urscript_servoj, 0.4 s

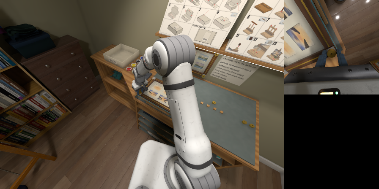R joints -39 38 102 -2 36 -10, 500 348 884, 7 3 -100, -77 64 -4, 31. Torso joints 501. Base. Camera -4 173 1526, 59 19 -78, 30 -95 0
servoj([-0.6793, 0.6614, 1.7757, -0.0407, 0.6289, -0.1687])
rq_move(184)
set_torso([0.501])
set_base([0.000, 0.000, 0.0000])

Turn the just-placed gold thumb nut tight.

servoj([-0.6794, 0.6637, 1.7699, -0.0419, 0.6379, -0.7453])
rq_move(219)
